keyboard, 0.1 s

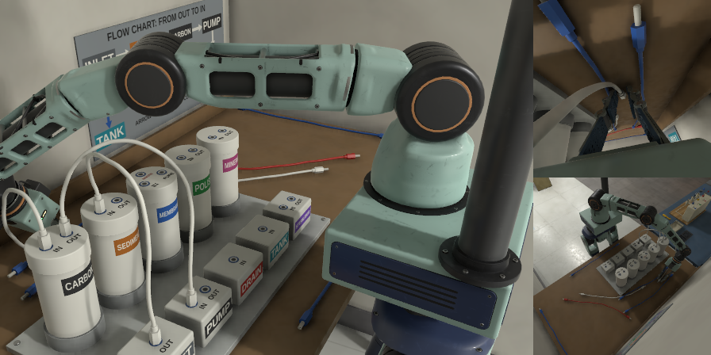R -381 614 862, 25 81 53, -91 1 42, 22. Base. Camera 626, 0 48 88, 100 -1 0

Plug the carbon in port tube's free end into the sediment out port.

-
